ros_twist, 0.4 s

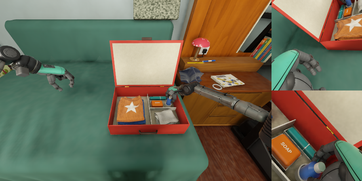R 710 -242 72, 0 0 -100, 96 29 0, 29, tips 15 25 124, 24 69 125, 7 68 125, -10 43 56, -22 41 51. L 619 360 269, 1 0 -100, -69 73 -1, 34, tips 15 -23 125, 24 -71 125, 7 -72 126, -10 -40 66, -22 -39 59. Base. Head 0 27. Camera 207 0 622, 73 0 -68, 0 -100 0

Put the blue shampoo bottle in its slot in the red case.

right_twist: {linear: {x: 0.000, y: 0.001, z: -0.012}, angular: {x: 0.00, y: 0.00, z: 0.00}}
right_gripper: {position: 0.014}
right_thumb: {thumb_x: 0.000, thumb_y: 0.000, thumb_z: 0.000}
right_index: {index_x: 0.000, index_y: 0.000, index_z: 0.000}
right_middle: {middle_x: 0.000, middle_y: 0.000, middle_z: 0.000}
right_ring: {ring_x: 0.000, ring_y: 0.000, ring_z: 0.000}
right_little: {little_x: 0.000, little_y: 0.000, little_z: 0.000}
left_twist: {linear: {x: 0.000, y: 0.000, z: 0.000}, angular: {x: 0.00, y: 0.00, z: 0.00}}
left_gripper: {position: 0.034}
left_thumb: {thumb_x: 0.000, thumb_y: 0.000, thumb_z: 0.000}
left_index: {index_x: 0.000, index_y: 0.000, index_z: 0.000}
left_middle: {middle_x: 0.000, middle_y: 0.000, middle_z: 0.000}
left_ring: {ring_x: 0.000, ring_y: 0.000, ring_z: 0.000}
left_little: {little_x: 0.000, little_y: 0.000, little_z: 0.000}
cmd_vel: {linear: {x: 0.000, y: 0.000}, angular: {z: 0.000}}
head: {pan: 0.00, tilt: 0.00}
